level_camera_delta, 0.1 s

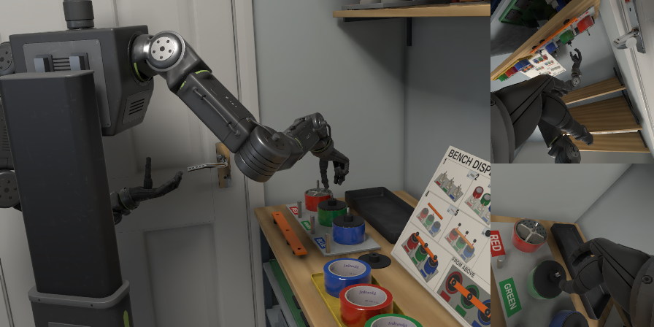R 210 476 1462, 0 100 -1, 73 0 68, 35, tips 13 15 104, 19 63 105, 5 63 105, -8 34 55, -18 33 50. L -256 403 1473, 46 -88 16, -88 -41 25, 81, tips 13 10 103, 18 -89 104, 3 -90 105, -11 -90 102, -24 -88 86. Base. Camera 607, -2 27 96, 100 7 0

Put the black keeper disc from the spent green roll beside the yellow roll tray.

R498511506501498500499t500500500i500500500m500501500r500500500l500500500 L500500500500500500500t500500500 B500500500
